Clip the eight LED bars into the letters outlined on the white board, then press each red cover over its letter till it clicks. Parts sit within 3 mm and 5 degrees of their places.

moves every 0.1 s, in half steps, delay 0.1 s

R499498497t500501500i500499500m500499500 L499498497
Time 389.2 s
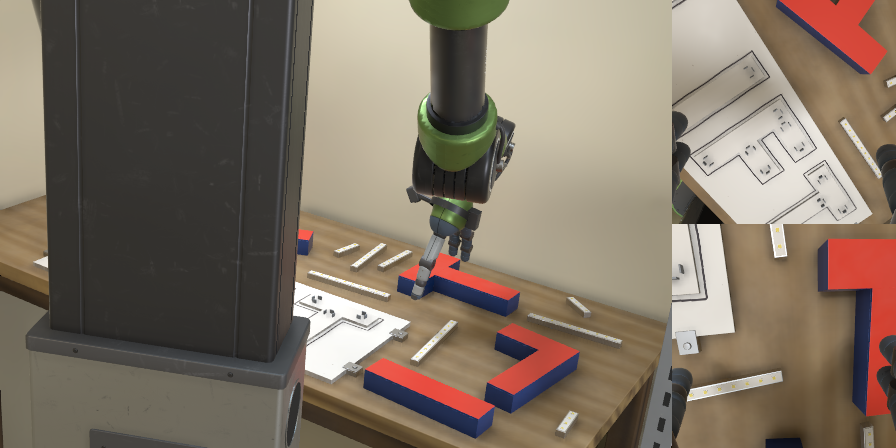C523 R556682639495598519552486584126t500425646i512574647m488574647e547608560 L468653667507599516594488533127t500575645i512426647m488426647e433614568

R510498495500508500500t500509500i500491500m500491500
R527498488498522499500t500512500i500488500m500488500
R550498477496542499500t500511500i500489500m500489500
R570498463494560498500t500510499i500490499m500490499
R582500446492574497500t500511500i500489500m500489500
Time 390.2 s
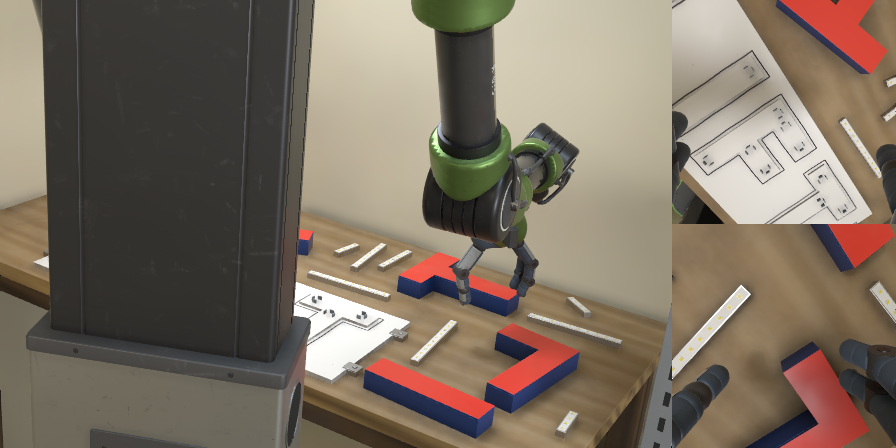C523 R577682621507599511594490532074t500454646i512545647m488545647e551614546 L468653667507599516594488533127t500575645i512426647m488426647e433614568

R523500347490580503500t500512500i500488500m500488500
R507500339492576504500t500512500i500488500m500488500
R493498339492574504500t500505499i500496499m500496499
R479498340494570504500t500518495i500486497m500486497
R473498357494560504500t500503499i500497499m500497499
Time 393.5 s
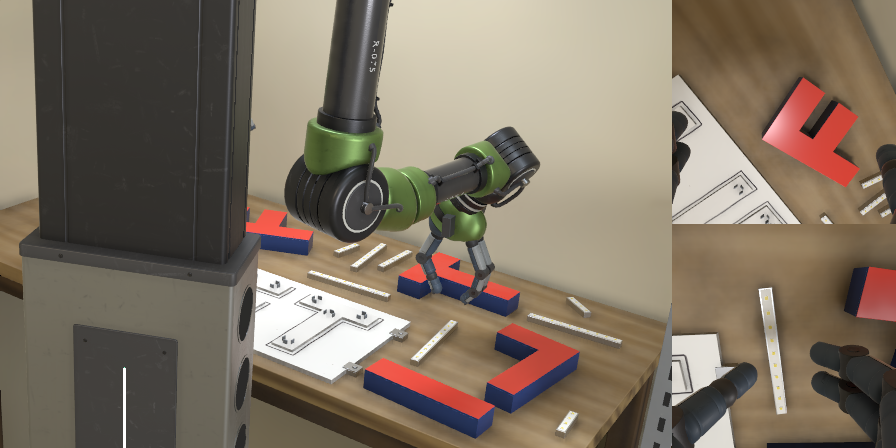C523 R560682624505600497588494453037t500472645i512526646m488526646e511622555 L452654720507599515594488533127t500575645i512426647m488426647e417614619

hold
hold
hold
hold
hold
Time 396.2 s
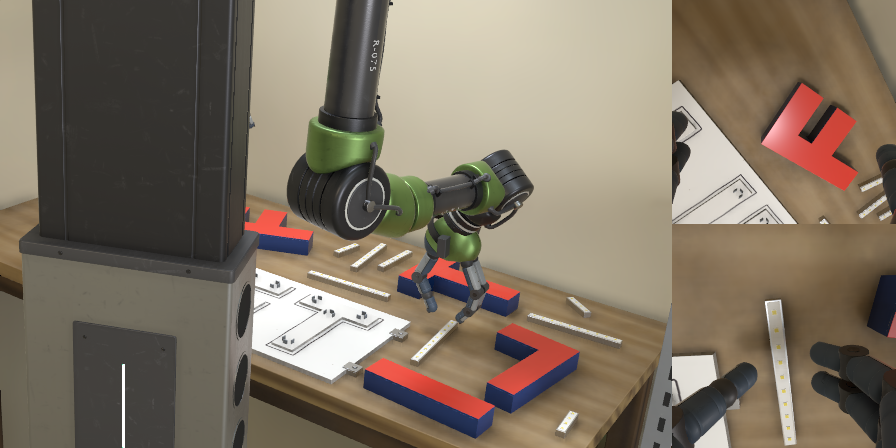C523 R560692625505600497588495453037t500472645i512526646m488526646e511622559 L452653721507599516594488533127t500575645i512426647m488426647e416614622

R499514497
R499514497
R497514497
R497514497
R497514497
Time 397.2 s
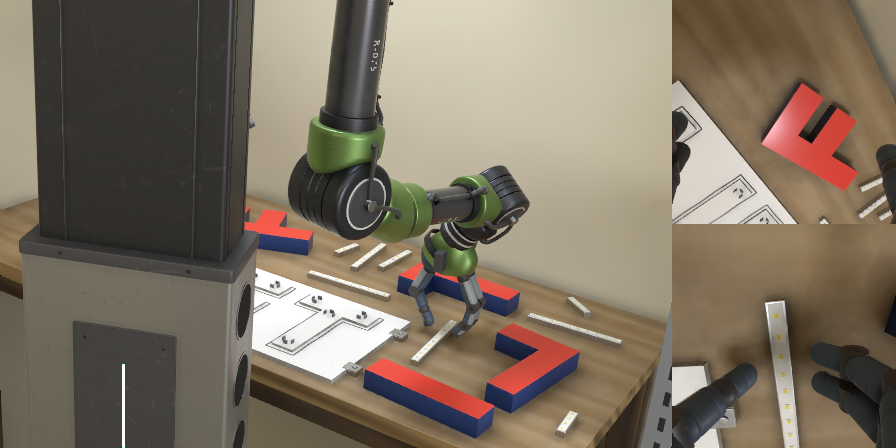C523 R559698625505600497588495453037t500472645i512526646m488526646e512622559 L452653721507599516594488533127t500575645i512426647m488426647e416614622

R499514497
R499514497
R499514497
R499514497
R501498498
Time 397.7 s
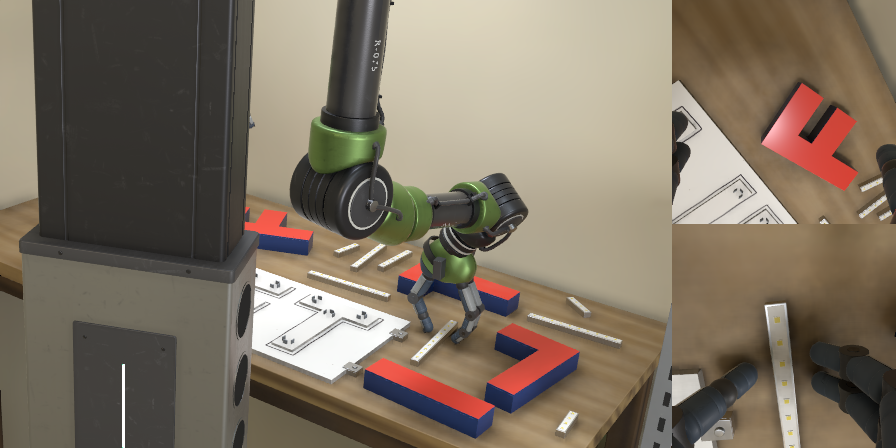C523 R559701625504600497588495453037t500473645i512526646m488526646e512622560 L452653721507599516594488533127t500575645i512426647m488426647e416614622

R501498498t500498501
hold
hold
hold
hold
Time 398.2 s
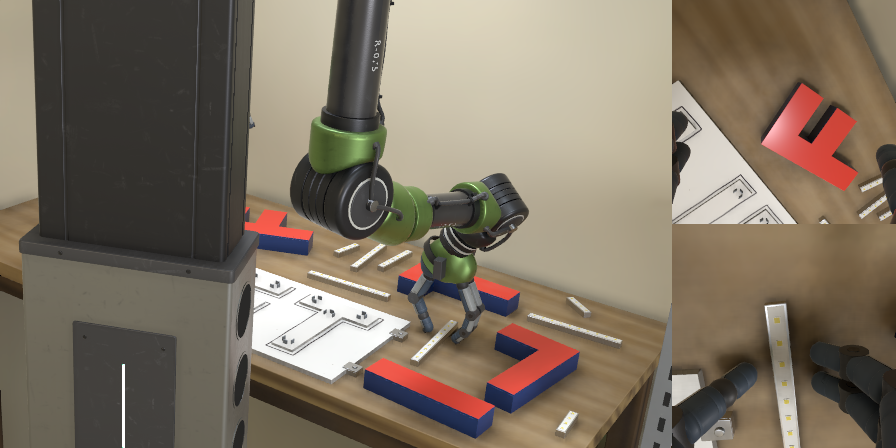C523 R559701625504600497588495453037t500472645i512526646m488526646e512622560 L452653721507599516594488533127t500575645i512426647m488426647e416614622

R499498497501500498500t500504500i500495500m500495500
Rt500505500
R498500499t500505500
Rt500505500i500495500m500495500
Rt500505500i500495500m500495500
R499500497t500505500
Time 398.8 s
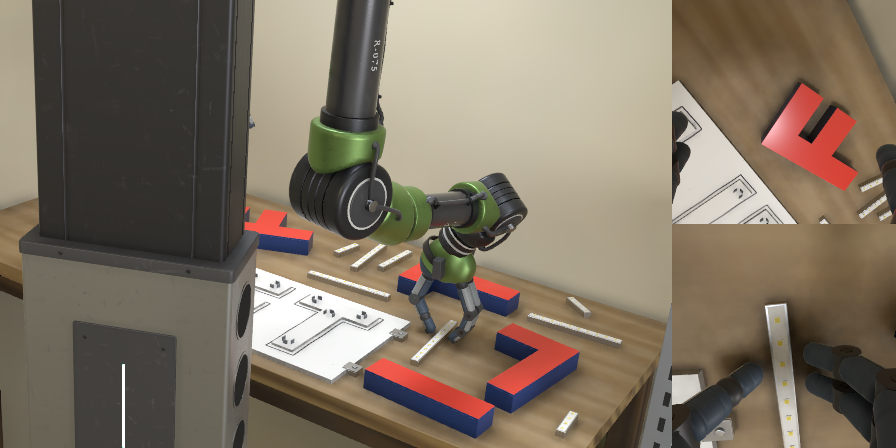C523 R559701625505600498588494453027t500477645i512521646m488521646e512622559 L452653721507599516594488533127t500575645i512426647m488426647e416614622

Rt500505500i500495500m500495500
Rt500505500i500495500m500495500
Rt500505500
Rt500505500i500495500m500495500
Rt500502500i500495500m500495500
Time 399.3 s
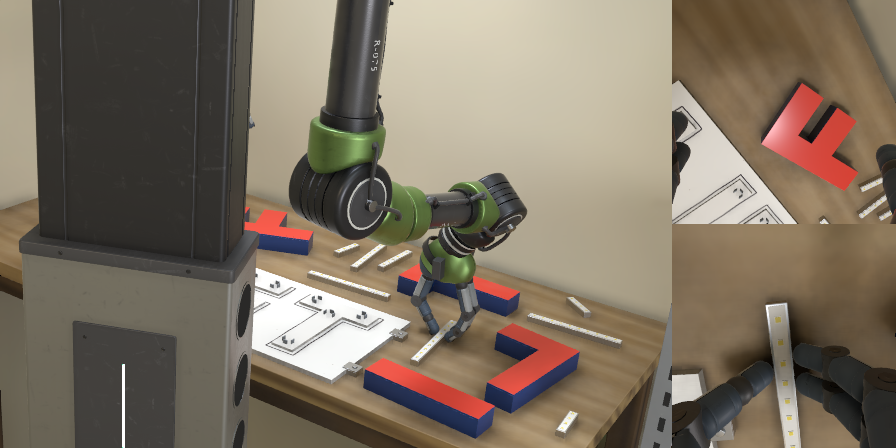C523 R559701625505600498588494453013t500484645i512515646m488515647e512622559 L452653721507599516594488533127t500575645i512426647m488426647e416614622

Rt500503499i500498499m500498499
Rt500509496i500494497m500494497
Rt500516493i500490495m500490495
Rt500517492i500488495m500488495
Ri500488495m500488495
R498494499m500487495
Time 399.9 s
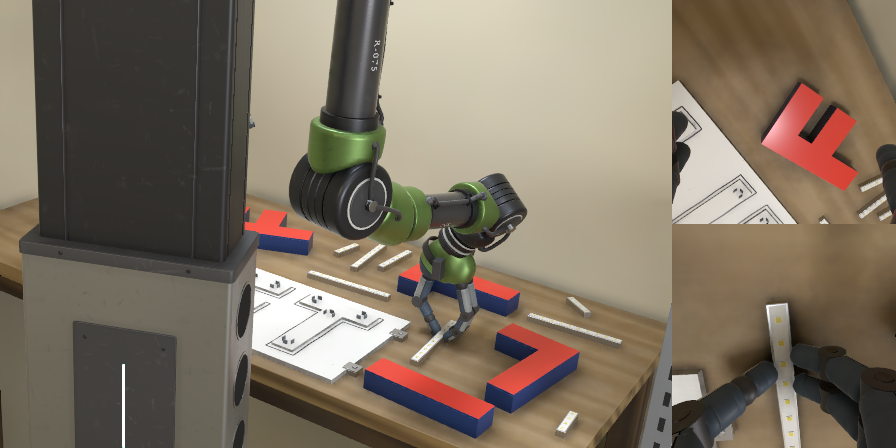C523 R559701625505600498588494453009t500487645i512513646m488513646e512622559 L452653721507599516594488533127t500575645i512426647m488426647e416614622

R496472501i500487495
R486448504
R457428513
R424420522498502499500
R393432533
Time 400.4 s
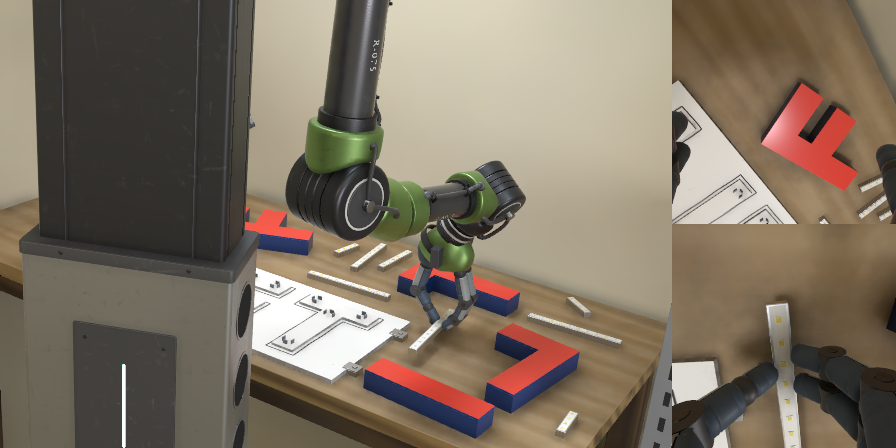C523 R557695626505600498588494453008t500487645i512513646m488513646e511622557 L452653721507599516594488533127t500575645i512426647m488426647e416614622

R374450541498504499500
R362470543499504502500
R357482546
R355492545501504504500
R355498547
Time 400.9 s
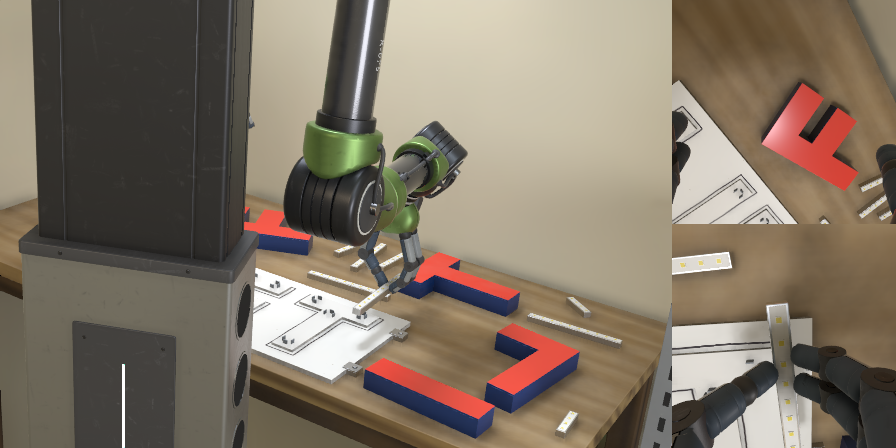C523 R533685634506600496587493451008t500487645i512513646m488513646e511620549 L452653721507599516594488533127t500575645i512426647m488426647e416614622

R355500547499504502500
R354500549499504502500
R354500549
R352502548501504504500
R353506546
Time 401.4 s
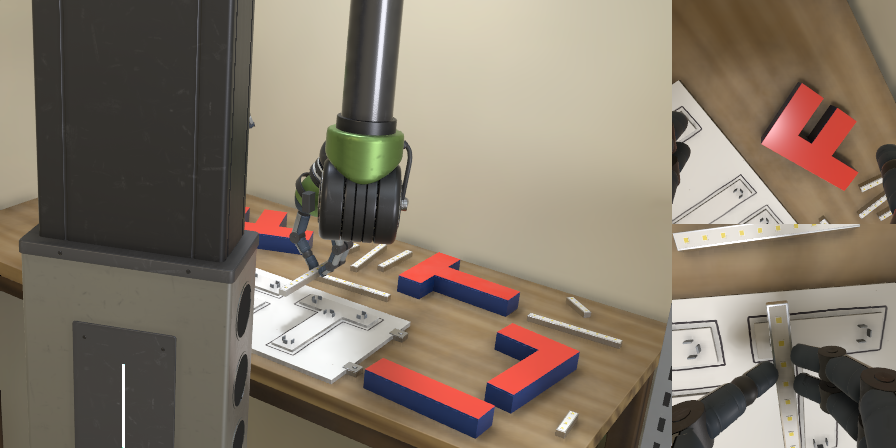C523 R505685644506600495586492449008t500487645i512513646m488513646e518621552 L452653721507599516594488533127t500575645i512426647m488426647e416614622

R355510547501504504500
R356520547499504502500
R366530544499504502500
R397542534
R431548521
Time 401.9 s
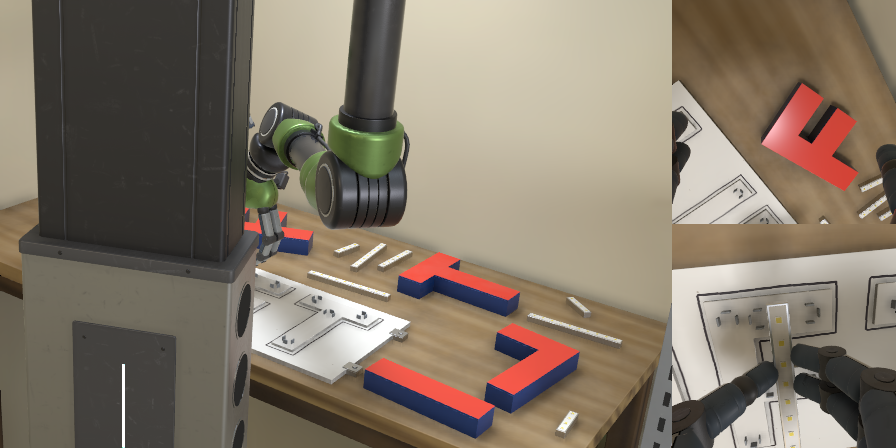C523 R476688654505600494585493447008t500487645i512513646m488513646e518622567 L452653721507599516594488533127t500575645i512426647m488426647e416614622

R465538509
hold
Rt500508497
R500502500i500495498m500495498
Rt500495505i500502503m500502503
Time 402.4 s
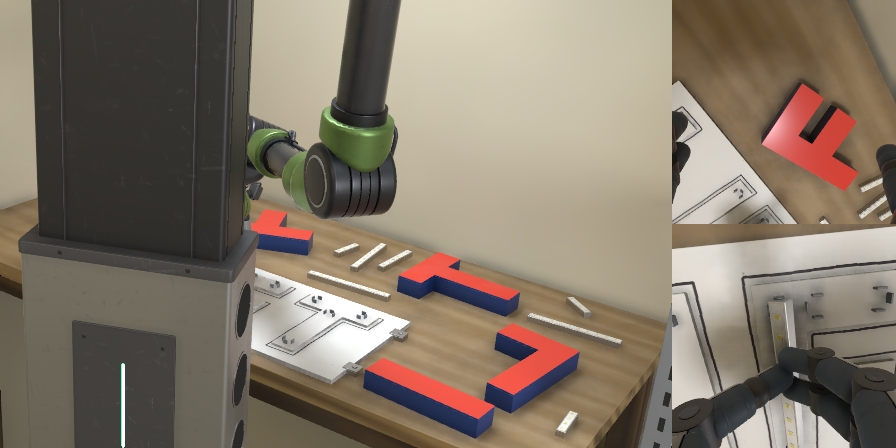C523 R467694656504600494584493447000t500498640i512505643m488505643e515622573 L452653721507599516594488533127t500575645i512426647m488426647e416614622

Rt500495505
Rt500497504i500500503m500500503
R501498498499500497500t500489502i500511502m500509501
R499494497498498489500t500486500i500518501m500516500
R499492497496498482500t500487500i500520501m500519500
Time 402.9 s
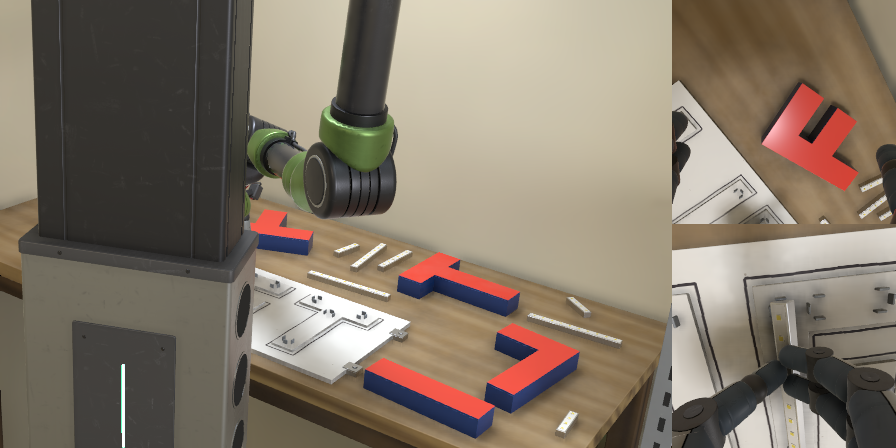C523 R467694657504600494584493447000t500492646i512506646m488506646e515622573 L451653721507599516594488533127t500575645i512426647m488426647e416614622

R496492499491498476500i500518501
R494496500488498475500i500506500m500504500
R493500502488500475500i500498500m500498500
R496506501486500478500i500494500m500496500
R498508499
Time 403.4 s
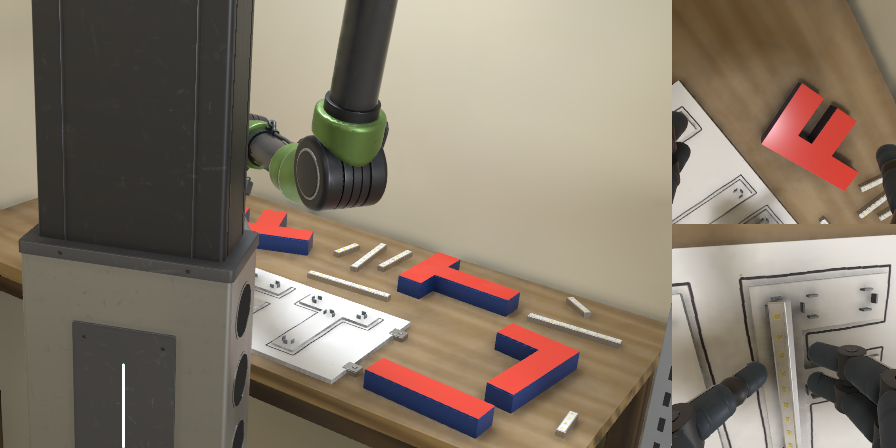C523 R467693657519598488583478449027t500480646i512525647m488523646e511621579 L452653721507599516594488533127t500575645i512426647m488426647e416614622

R501512498496500492500
R504514495
R504512495
R504510495500500500500
hold
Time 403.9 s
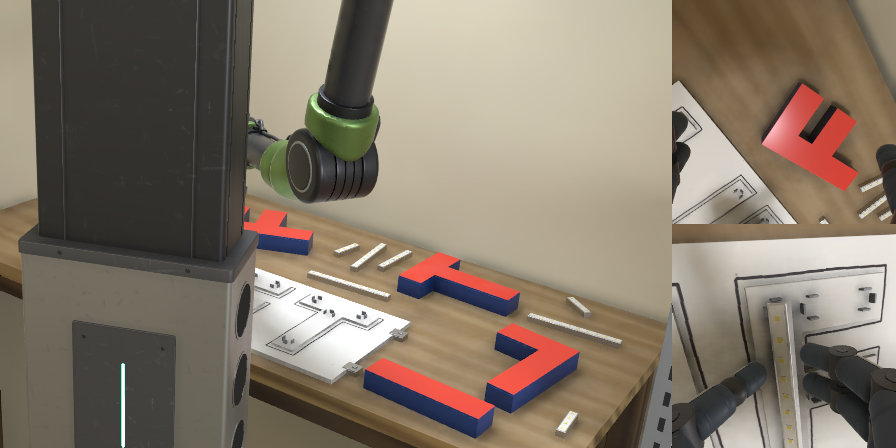C523 R467696657525596484581471449023t500479646i512520647m488520646e509620582 L452653721507599516594488533127t500575645i512426647m488426647e416614622

hold
hold
hold
Rt500505500i500495500m500496500
hold
Rt500505500i500495500m500496500
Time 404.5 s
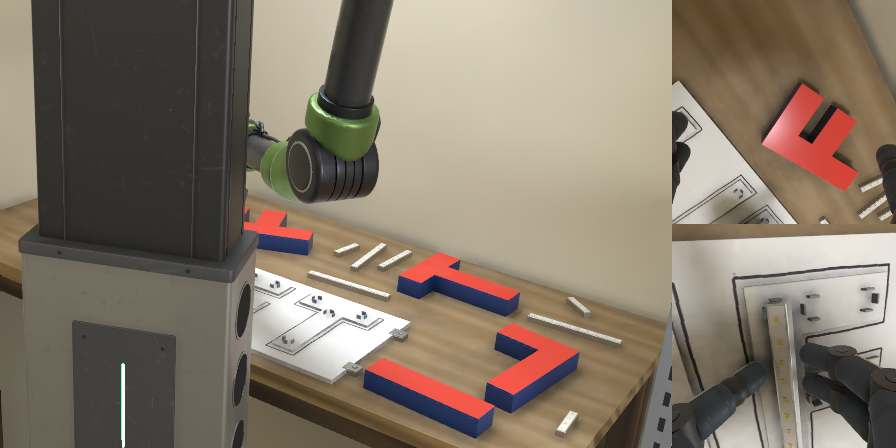C523 R467697656525596484581471450022t500480646i512519647m488519646e509620582 L452653721507599516594488533127t500575645i512426647m488426647e416614622

Rt500506500i500495500m500496501
Rt500506499i500495500m500496500
Rt500507499i500495500m500495500
Rt500507499i500499500m500494500
Rt500501500
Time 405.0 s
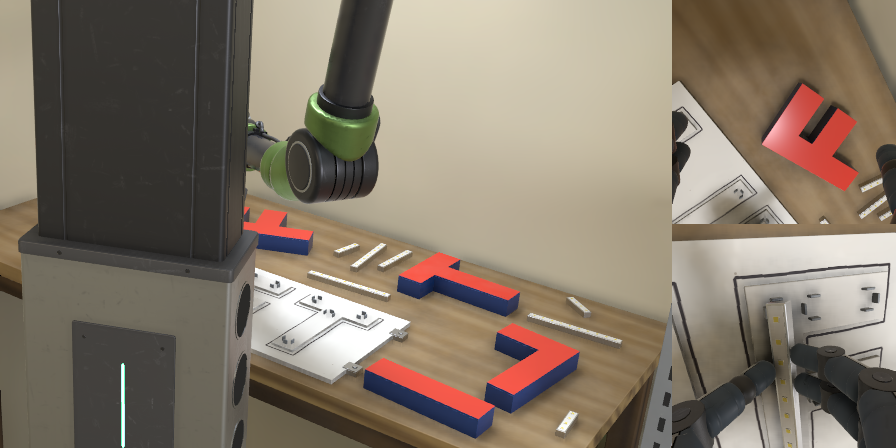C523 R467696656525596484581471450010t500486646i512513647m488513647e509620582 L451653721507599516594488533127t500575645i512426647m488426647e416614622

Rt500504498i500496498m500498499
Rt500506497i500493498m500497498
Ri500494498
Rt500506498i500494498m500495498
hold
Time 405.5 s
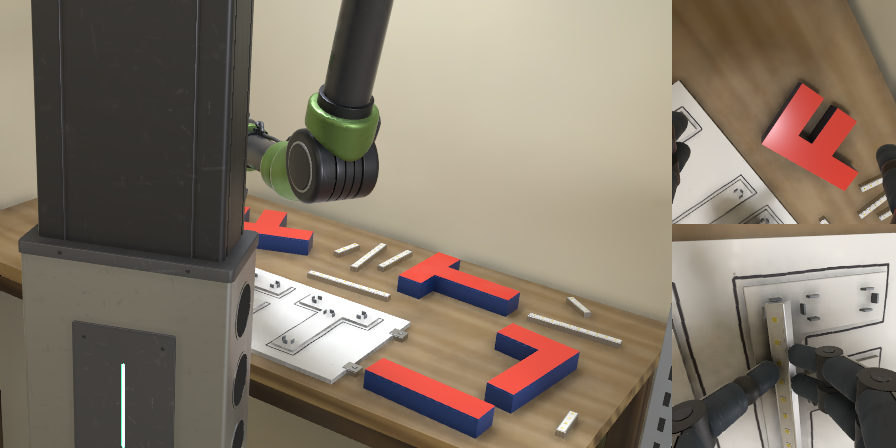C523 R467696656525596484581471450005t500489645i512511647m488512646e509620582 L452653721507599516594488533127t500575645i512426647m488426647e416614622

hold
R501498498507500511500m500497499
R503496497512500521500t500499500i500500499m500501500
R503494497517500529500t500492501i500506500m500506500
R501494498521500531500t500489501i500509500m500508500
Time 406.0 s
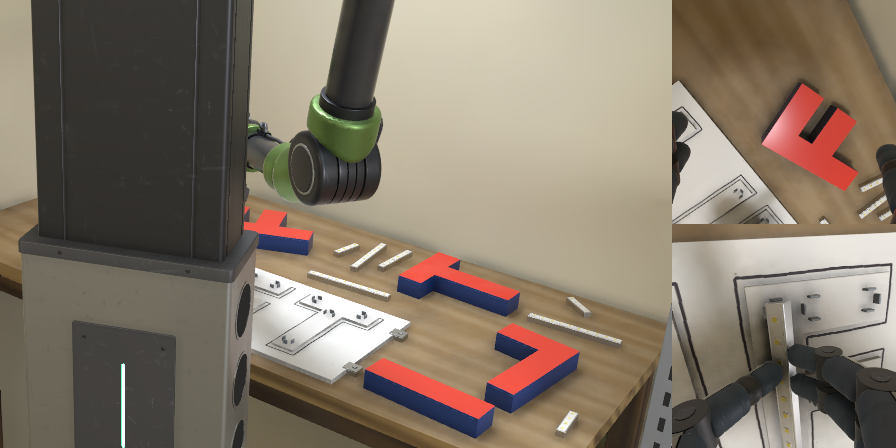C523 R467696656521597487582475449004t500490644i512511646m488511646e510621580 L452653721507599516594488533127t500575645i512426647m488426647e416614622

R498494499517500525500t500490501i500508500m500508500
R496496501513500517500m500505500
R495502502507500511500
R497506501
R498508499
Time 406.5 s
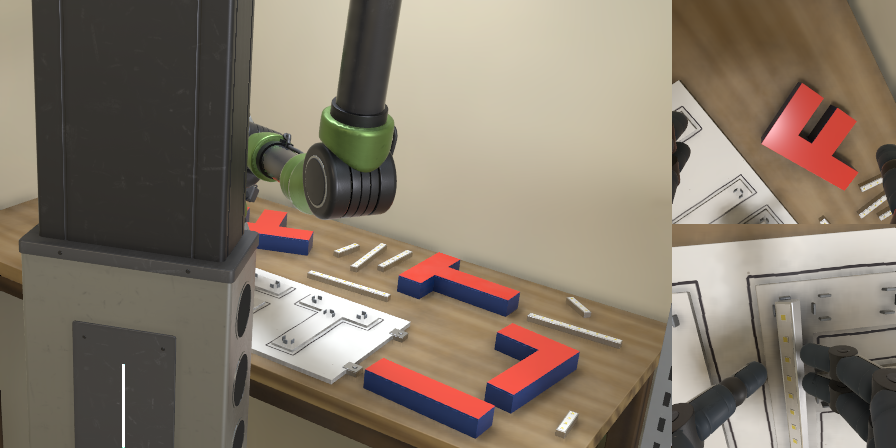C523 R466696657505600497585494447024t500479646i512520646m488520646e515622573 L452653721507599516594488533127t500575645i512426647m488426647e416614622

R499508497
R499508497
R501506498
R500506500
Rm500499500
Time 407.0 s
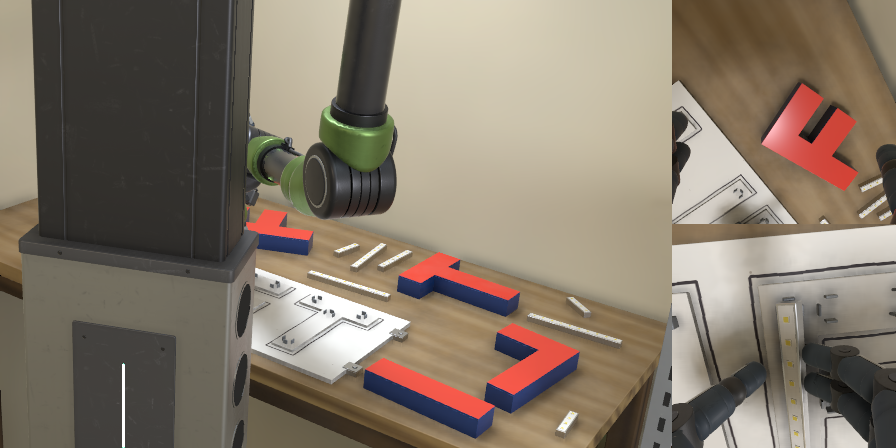C523 R466697657504600497585495447025t500479646i512521646m488521646e515622573 L452653721507599516594488533127t500575645i512426647m488426647e416614622

Ri500499501
hold
Ri500498501
Ri500497500m500498501
hold
Rm500497500
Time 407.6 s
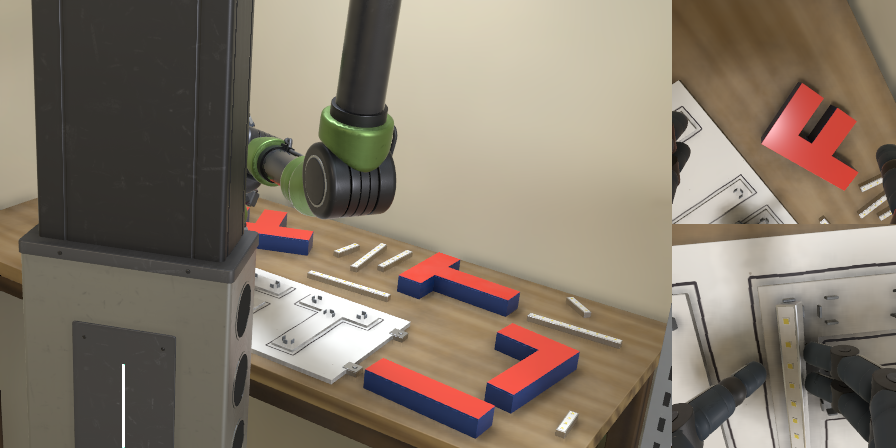C523 R466698657504600497585495447025t500479646i512521647m488521647e515622573 L452653721507599516594488533127t500575645i512426647m488426647e416614622

R499502497t500504500i500497499m500498500
R503502497499500497500t500505500i500498499m500499499
R506502494498500495500t500505500
R506500494t500505500
R506500494t500505500
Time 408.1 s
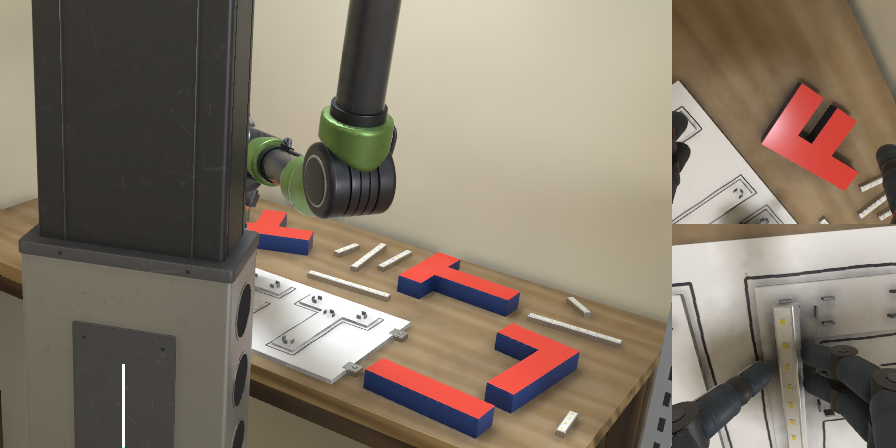C523 R467698657506600496585493447019t500483646i512520647m488520647e514622573 L452653721507599516594488533127t500575645i512426647m488426647e416614622

Rt500505500
Rt500501500
Rt500504498i500497499m500498499
Rt500508496i500494498m500495498
R504502495t500512495i500492498m500492498
R504500495t500512495
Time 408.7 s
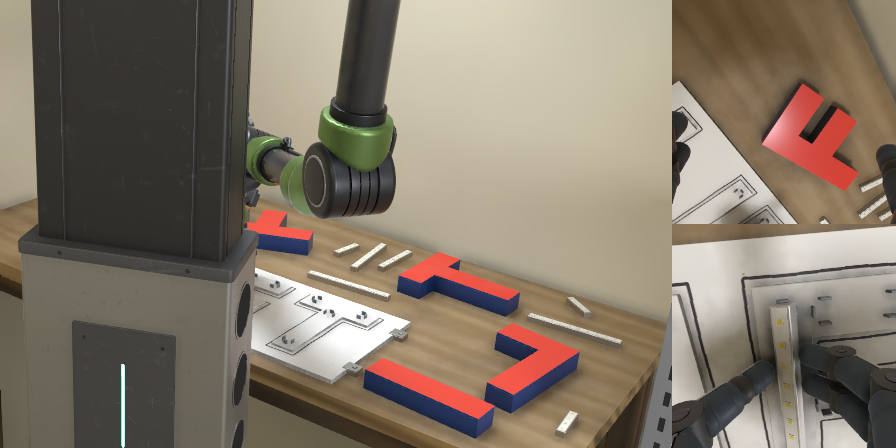C523 R467698657506600496585493447016t500485646i512518646m488519646e515622573 L451653721507599516594488533127t500575645i512426647m488426647e416614622

Ri500494498
hold
hold
hold
hold
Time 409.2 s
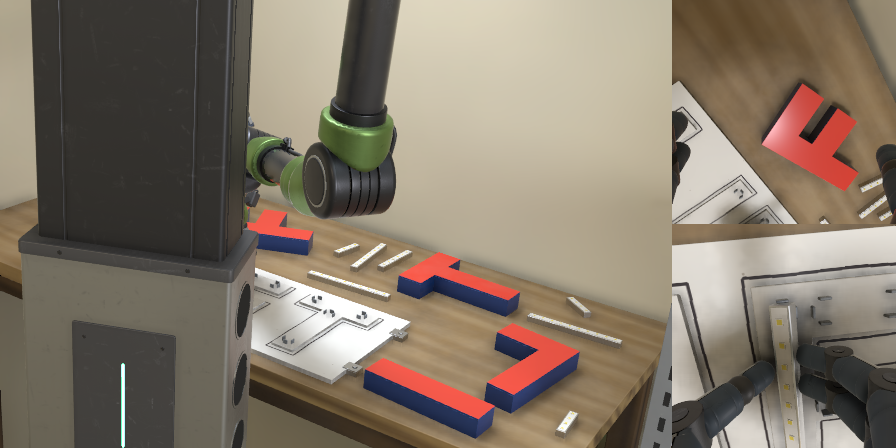C523 R467698657506600496585493447015t500484646i512517646m488517646e515622573 L451653721507599516594488533127t500575645i512426647m488426647e416614622

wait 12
R506500494502500505500
R506498494507500511500
hold
R506500494t500508497i500497499m500497499
R505500493501500503500t500507498i500495499m500496499
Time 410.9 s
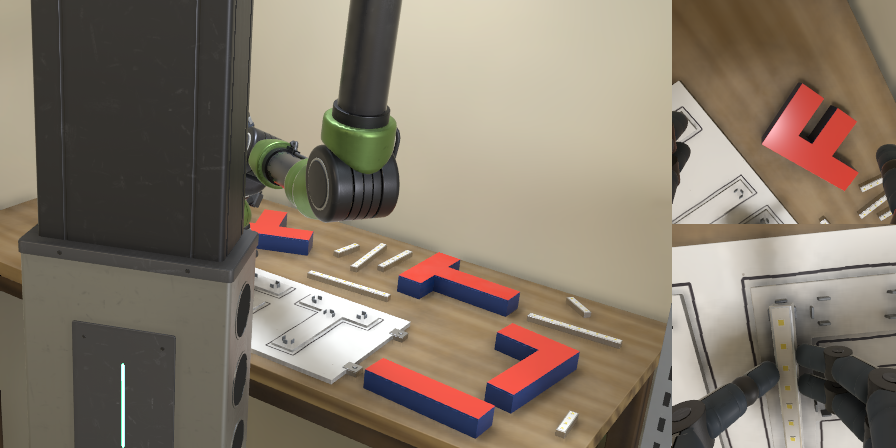C523 R467697656502600499585498447010t500488644i512516645m488516646e516622571 L451653721507599516594488533127t500575645i512426647m488426647e416614622

Ri500494498m500495498
R504502495t500508497
hold
hold
R503500497504500506500
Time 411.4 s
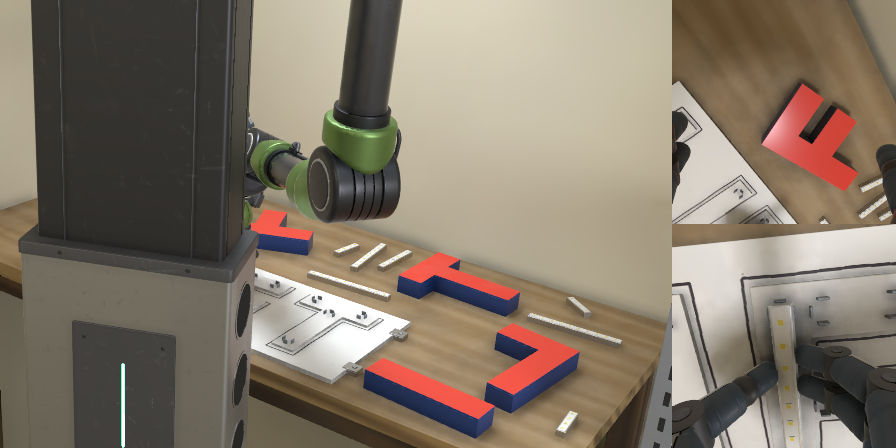C523 R468697656501600499585499447010t500488644i512515645m488516645e516622570 L451653721507599516594488533127t500575645i512426647m488426647e416614622

R503500497508500513500
R503500497511500518500
R504500495512500521500
R504500495511500518500
R503500497510500514500
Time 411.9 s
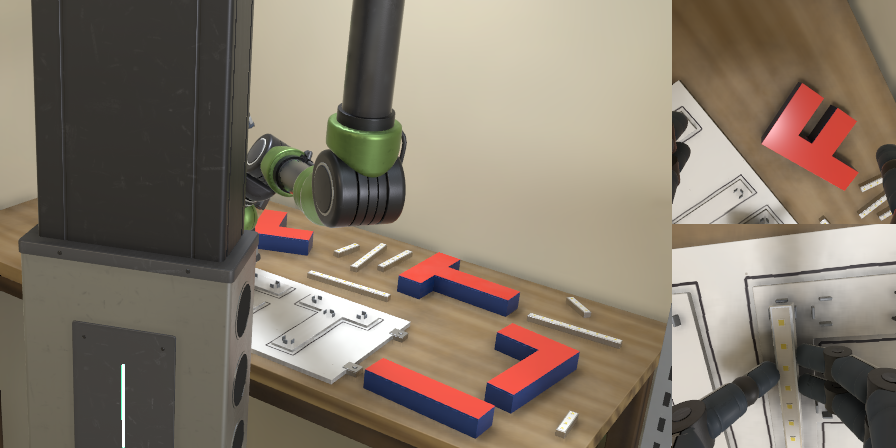C523 R468697656491600505584510447010t500488644i512516645m488516645e518622566 L452653721507599516594488533127t500575645i512426647m488426647e416614622

R503500497507500509500
hold
hold
hold
hold
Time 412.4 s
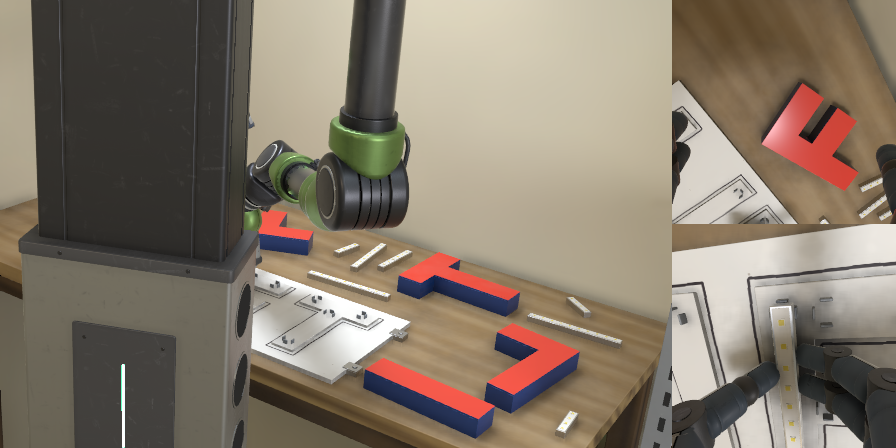C523 R468697656486599509584516448010t500488644i512516645m488516645e519622564 L452653721507599516594488533127t500575645i512426647m488426647e416614622

R501500498t500506498i500495499m500496499
R501498498t500502500i500498500m500499500
R501496498t500499500i500501500m500501500
R501494498t500498500i500502500m500502500
R501486498t500498500i500503500m500503500
R501478498m500502500
R499480497t500497500i500501500m500501500
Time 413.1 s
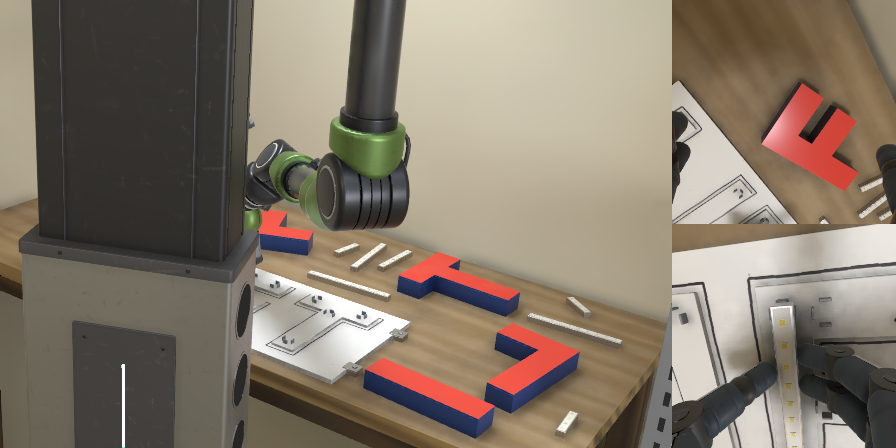C523 R468696656486599509584516448014t500486645i512518646m488518646e519622563 L452653721507599516594488533127t500575645i512426647m488426647e416614622

Rt500495500i500499500m500499500
Ri500499500m500500501
R501496498t500496501i500500501
hold
hold
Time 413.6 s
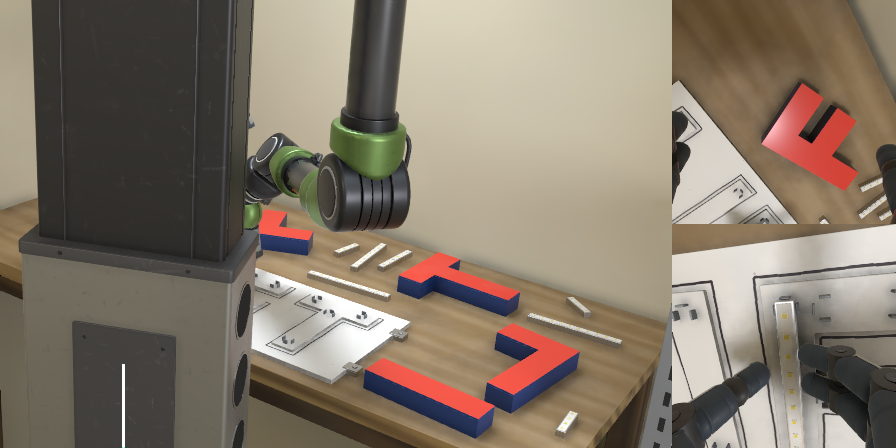C523 R468694656486599509584516448021t500481645i512519646m488519646e519622563 L452653721507599516594488533127t500575645i512426647m488426647e416614622

R493496489494500492500t500504500i500496500m500496500
R488494479490500486500t500505500i500494500m500495500
R482494473486500478500t500505500m500495500
R480496467484500478500t500505500i500494500m500495500
R481500470486500478500t500505500i500495500m500495500
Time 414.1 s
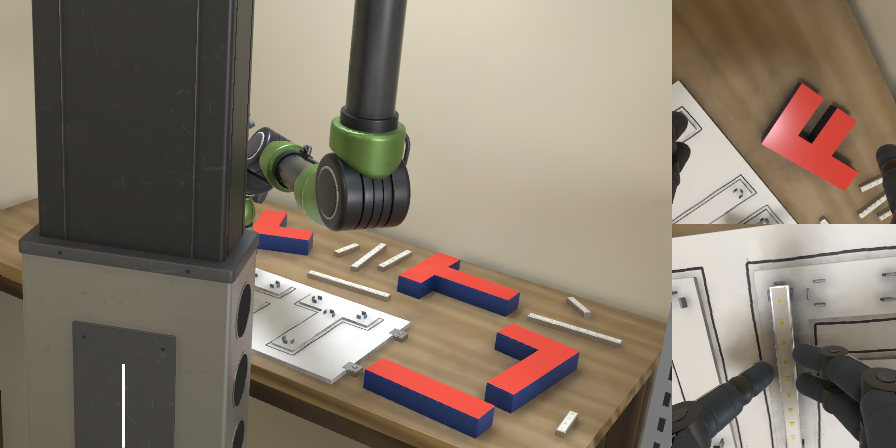C523 R466694653494600504585507447012t500485646i512514647m488515647e519622564 L452653721507599516594488533127t500575645i512426647m488426647e416614622

R483502475488500481500t500503499i500497499m500498499
R489508483t500506498i500495498m500495498
R495512490t500502499i500498499m500498499
R498518493t500505498i500496499m500496499
R499524496t500507497i500494498m500494498
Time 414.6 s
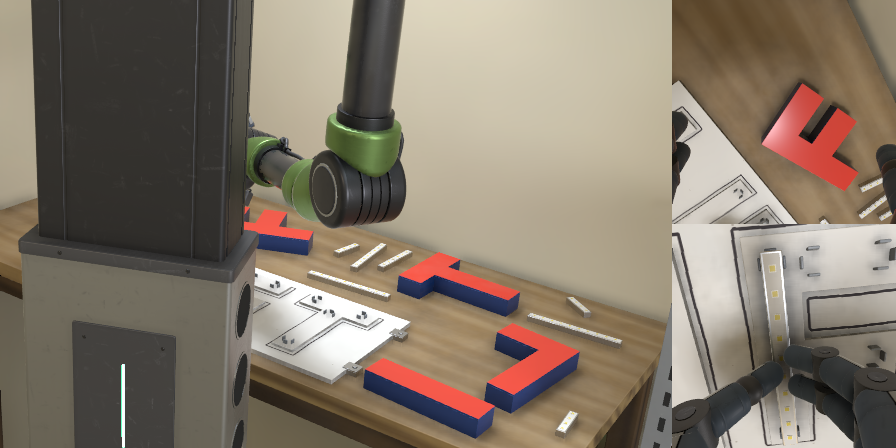C523 R464695649504600497585495447001t500491644i512508646m488509645e517622567 L452653721507599516594488533127t500575645i512426647m488426647e416614622

R501524498t500508497i500493498m500494498
R501528496
R501528496
Ri500493498
hold
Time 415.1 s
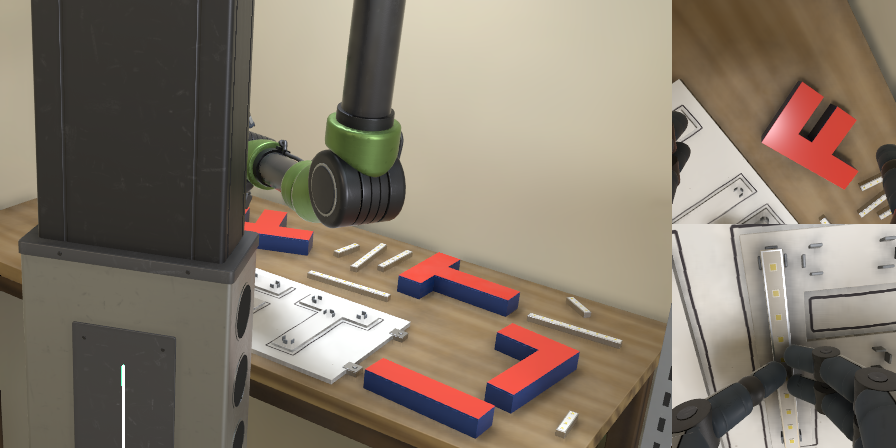C523 R464696649504600498585495447000t500493643i512509645m488509645e517622567 L452653720507598516594488533127t500575645i512426647m488426647e416613622

hold
R503508497t500505498
R505490498t500499500i500498500m500499500
R517470506503496497500t500488502i500509501m500510501
R533452520510492491500t500480502i500518501m500518501
R566442542520486484500t500481502i500518501
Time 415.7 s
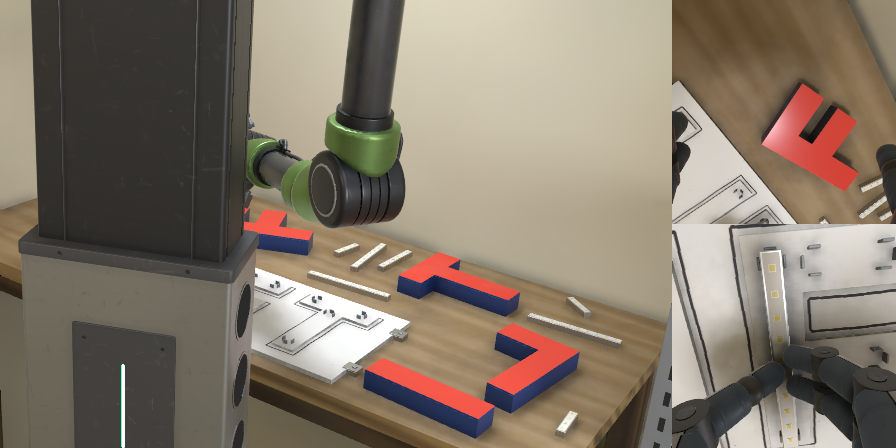C523 R464695650505600497585494448001t500491644i512509646m488510645e517622567 L451654721507599515594488533127t500575645i512426647m488426647e416614622

R597448557528480476500
R620456569532474469500
R631462575534472463500
R637466575533470461500
R640470572530470457500
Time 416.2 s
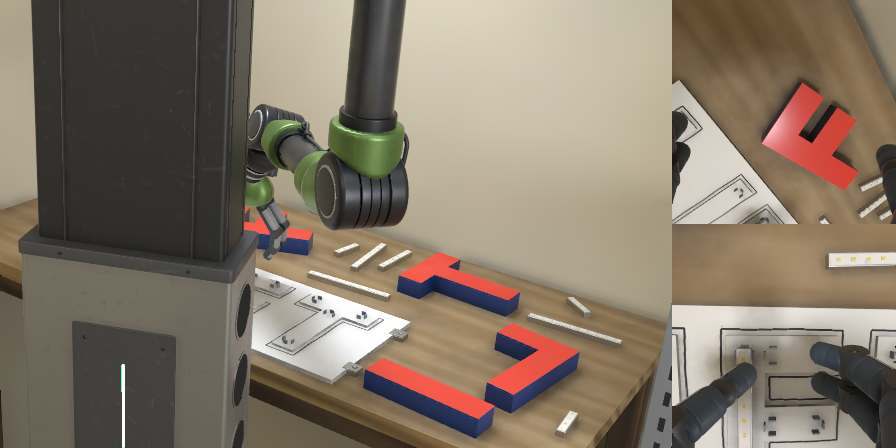C523 R483685661519597516590489458037t500472646i512527647m488526646e519622564 L452653720507599516594488533127t500575645i512426647m488426647e416614622

R645470565528468455500
R647468558528466450500
R650466550527464448500
R650464544523464445500
R653462536520462443500
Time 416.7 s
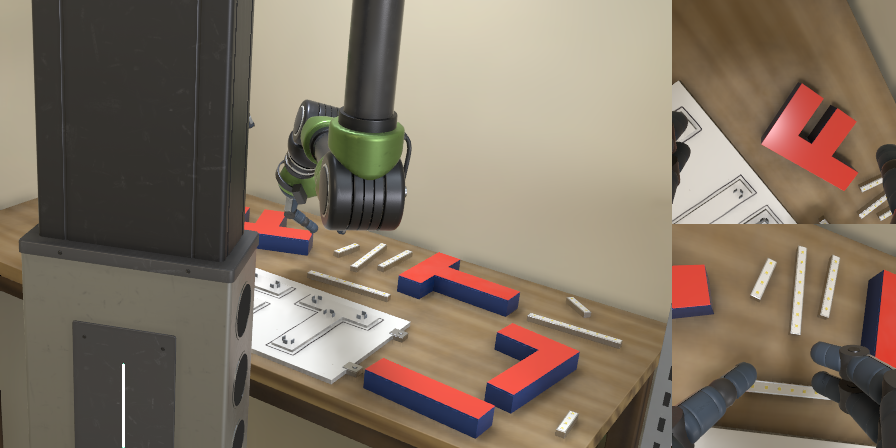C523 R512679675541582541591467475038t500472646i512527647m488527646e519622562 L452653721507599516594488533127t500575645i512426647m488426647e416614622

R653460530515460439500
R654458520512456436500
R655458510507454431500
R658458496500450426500
R659460481493448421500
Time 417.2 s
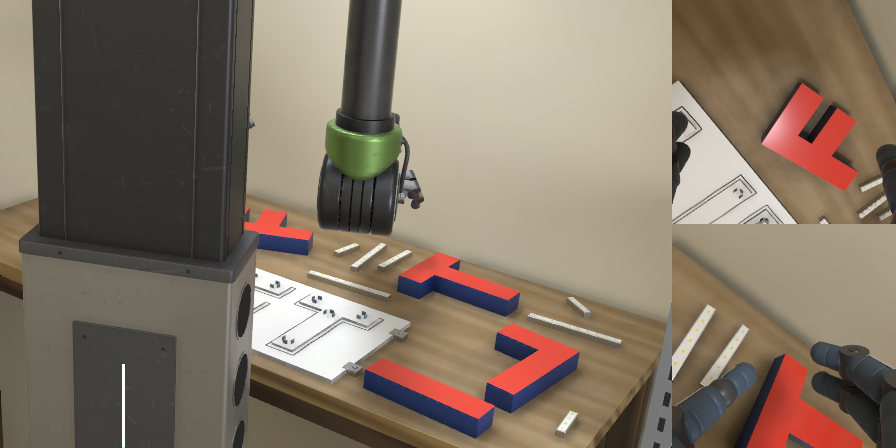C523 R543670682554556563575434494038t500472646i512527647m488527646e518622560 L452653721507599516594488533127t500575645i512426647m488426647e416614622

R657466463484442418500
R654474446476438416500
R646486426466436416500
R637498406454434418500
R620512387445436426500
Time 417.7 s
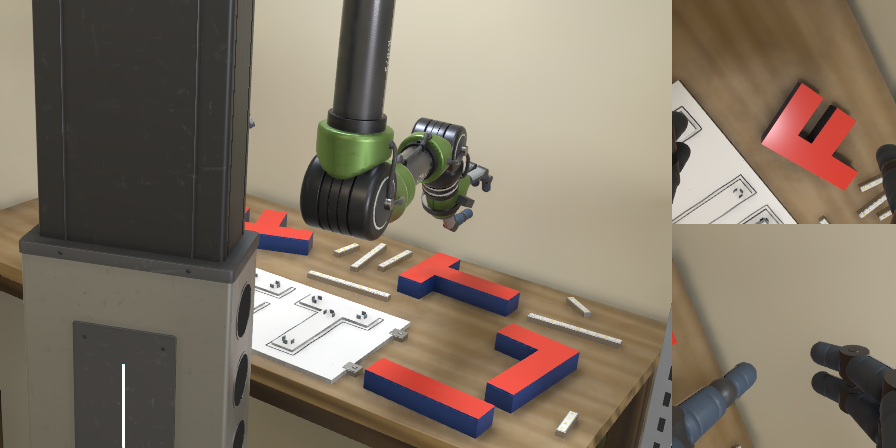C523 R575663676549534580526406524038t500472646i512527647m488527646e514622557 L452653721507599516594488533127t500575645i512426647m488426647e416614622

R605524374441438433500
R588534361437442444500
R574540354434446452500
R561544350433450462500
R549544346435452469500
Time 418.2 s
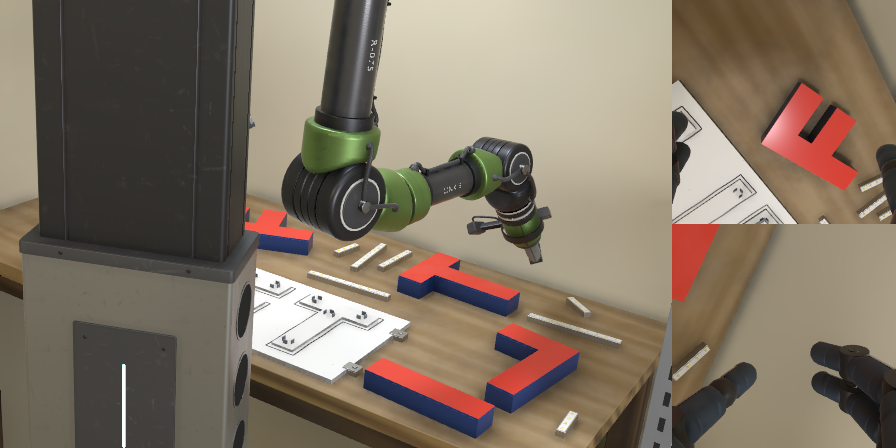C523 R595668652530549582467425557038t500472646i512527647m488527646e509621557 L452653721507599516594488533127t500575645i512426647m488426647e416614622

R539542344436454476500
R529540343436458482500
R521538342437460487500
R513536340437462491500
R505534339440462496500
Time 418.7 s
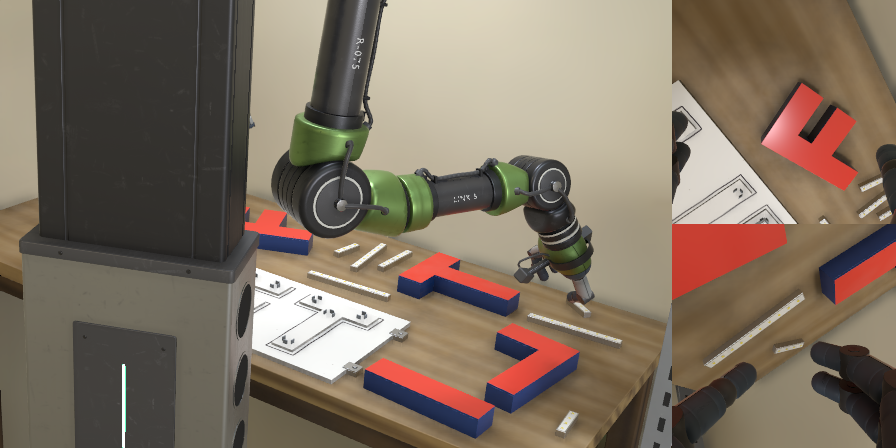C523 R603677621517577562437460567038t500472646i512527647m488527646e505621559 L452653721507599516594488533127t500575645i512426647m488426647e416614622

R499532339441464501500
R493528339441466505500
R488528339442466507500
R481528341445468511500
R478532350449470512500
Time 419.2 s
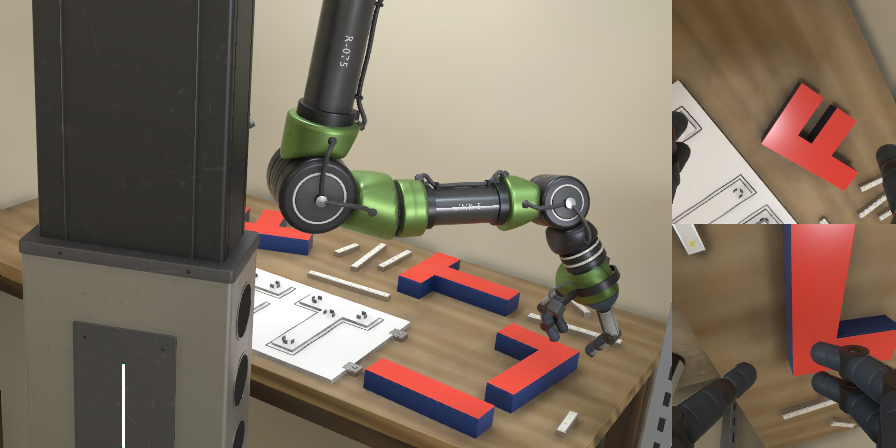C523 R603684588505595530421486559038t500472646i512527647m488527646e502621562 L452653721507599516594488533127t500575645i512426647m488426647e416614622

R478538380458476511500
R483542416470484508500
R489534454
R495520477490496503500
hold
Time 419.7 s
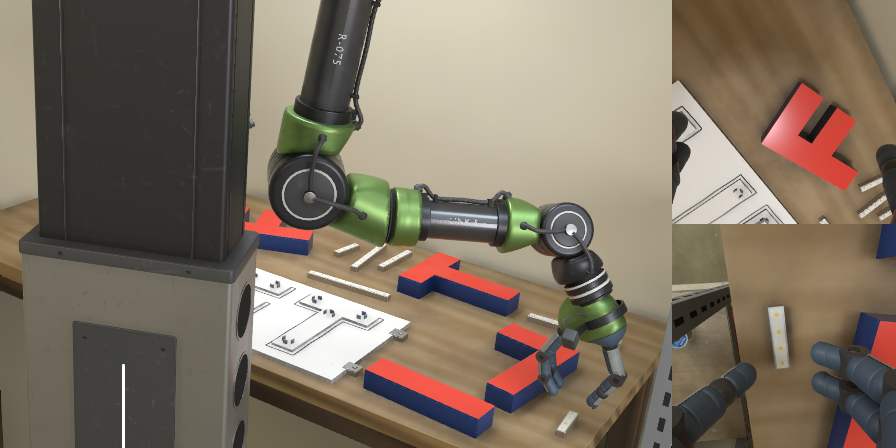C523 R599691566496600504413494549038t500472646i512527647m488527646e501621564 L452653721507599516594488533127t500575645i512426647m488426647e416614622

hold
hold
hold
R496514499t500505500i500495500m500496500
R495528496
R495540496t500505500i500495500m500496500
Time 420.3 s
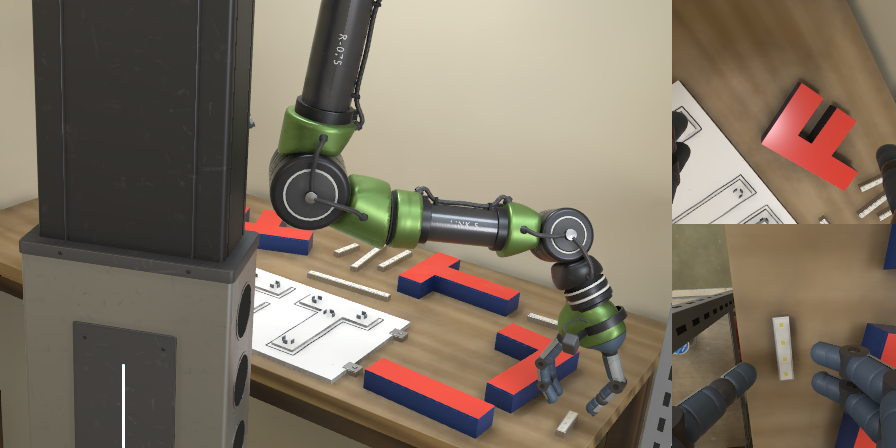C523 R599693565495600502413495548037t500472646i512526647m488526646e502621564 L452653721507599516594488533127t500575645i512426647m488426647e416614622

R497540497503500499500t500505500i500495500m500496500
R497534497t500505500i500495500m500496500
R499524497t500505500i500495500m500496500
Rt500505500i500495500m500496500
Rt500505500i500495500m500496500
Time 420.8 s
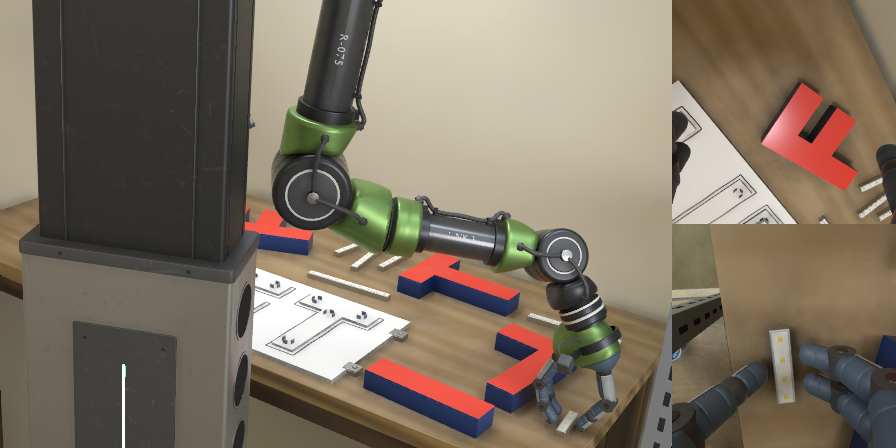C523 R598700564495600503413494548021t500481646i512519647m488520646e502621564 L452653721507599516594488533127t500575645i512426647m488426647e416614622

Rt500505500i500495500m500496500
Rt500505500i500495500m500496500
Rt500505500i500495500m500496500
Rt500501500i500500499m500496501
Rt500504498i500496498m500498499
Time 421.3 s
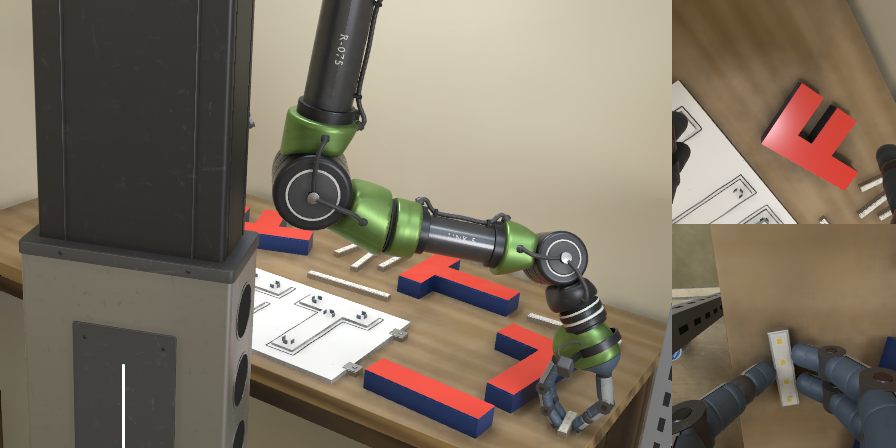C523 R598701564496600503413495548011t500486646i512513647m488515647e502621564 L452653721507599516594488533127t500575645i512426647m488426647e416614622

Rt500511495i500491496m500493497
R498502499t500517492i500487495m500489495
Rt500517492i500486495m500488495
hold
hold
